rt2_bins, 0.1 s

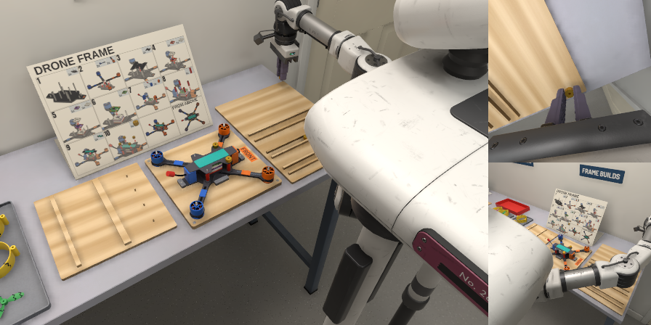R 847 -285 59, 0 -1 -100, 98 -22 0, 15. Base. Camera -48 486 800, 58 -41 -70, -56 -83 2

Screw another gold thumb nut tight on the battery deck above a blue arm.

0 122 143 135 128 128 149 234 128 128 128
